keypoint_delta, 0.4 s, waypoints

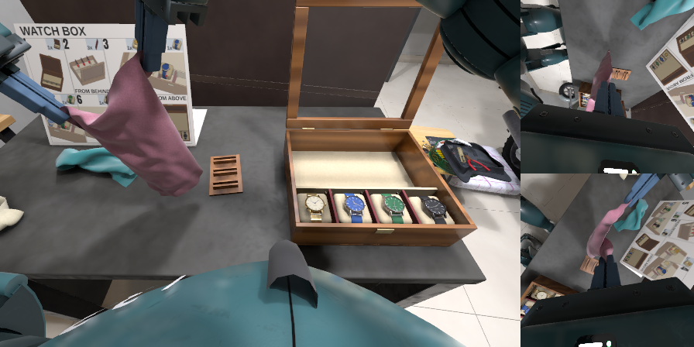R -146 118 303, -42 91 4, -70 -35 62, 2. L -308 193 291, 50 87 3, -4 -1 100, 2. Base. Head 6 49. Camera 428, 0 75 66, 100 0 0

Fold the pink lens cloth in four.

R486505500510503496522510497 L489479506480511493478511502 B500500500 E500500
